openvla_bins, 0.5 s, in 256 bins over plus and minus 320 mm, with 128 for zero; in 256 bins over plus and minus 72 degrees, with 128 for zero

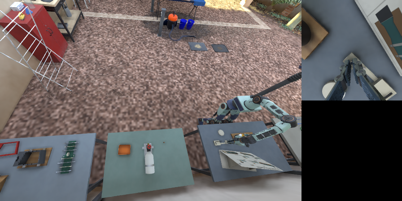R 987 522 1267, -10 45 89, -42 79 -45, 8. Base. Camera 2117, 10 -46 -88

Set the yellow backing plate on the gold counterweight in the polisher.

128 129 129 128 128 128 10 128 128 128
